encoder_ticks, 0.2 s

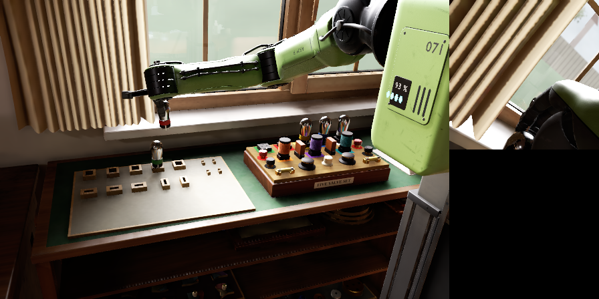R joints -5 65 99 -109 96, 340 -649 220, -16 -47 -87, -15 -86 50, 34, tips 15 22 125, 23 70 125, 6 71 126, -10 42 56. Torso joints 738. Base. Camera 509 371 569, -30 -85 -43, -95 32 3
1990,2791,3175,804,3145,34,15,22,125,23,70,125,6,71,126,-10,42,56,738,0,0,2048

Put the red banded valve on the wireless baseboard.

1991,2790,3174,804,3144,19,16,36,122,23,64,124,6,64,124,-10,41,57,738,-62,0,2048
